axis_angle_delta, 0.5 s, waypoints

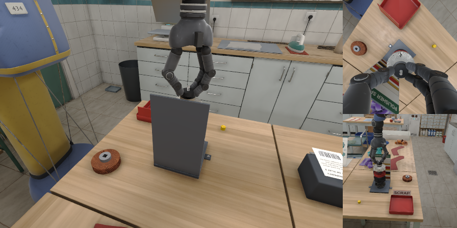R 897 -265 249, 0 -1 -100, 85 52 -1, 24, tips 0 -24 175, 15 24 177, -15 23 177. Camera 952 -726 460, -18 82 -54, 97 22 1

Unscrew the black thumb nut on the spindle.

position: 0.3 -0.1 0.1; rotation: 0.00 0.01 1.00 56.6; gripper: 1.0; thumb: 0.0 3.0 -1.5; index: 0.0 -2.5 -1.0; middle: 0.0 -2.2 -0.9
